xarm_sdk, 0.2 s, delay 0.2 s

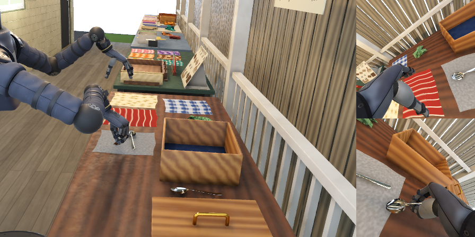R 499 -62 80, -1 0 -100, 91 -41 -1, 0, tips 16 42 124, 24 54 125, 6 51 125, -10 41 60, -21 41 54. L 555 302 262, 0 0 -100, -100 0 0, 96, tips 15 12 123, 21 -106 124, 4 -106 125, -13 -107 122, -28 -104 102. Base. Camera 251 -1453 686, 32 89 -33, 95 -31 8
right.set_servo_cartesian([498.8, -61.9, 80.2, -179.7, 0.0, 65.8])
right.set_gripper_position(0)
right.move_thumb(15.5, 41.8, 123.7)
right.move_index(23.6, 53.6, 124.8)
right.move_middle(5.7, 51.0, 124.6)
right.move_ring(-9.8, 40.9, 59.8)
right.move_little(-21.3, 40.7, 54.0)
left.set_servo_cartesian([554.9, 301.9, 262.0, 180.0, 0.0, -90.0])
left.set_gripper_position(850)
left.move_thumb(15.1, 12.0, 123.1)
left.move_index(21.1, -105.7, 124.2)
left.move_middle(4.0, -106.2, 125.3)
left.move_ring(-12.5, -106.9, 121.5)
left.move_little(-28.1, -104.4, 102.2)
base.move(0.0, 0.0, 0.0)

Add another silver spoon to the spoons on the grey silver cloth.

right.set_servo_cartesian([537.6, -2.4, 80.7, -180.1, 0.1, 62.9])
right.move_thumb(15.6, 45.5, 122.5)
right.move_index(23.0, 52.2, 124.6)
right.move_middle(5.6, 49.7, 124.0)
right.move_ring(-9.9, 41.5, 59.3)
right.move_little(-20.9, 40.8, 53.8)
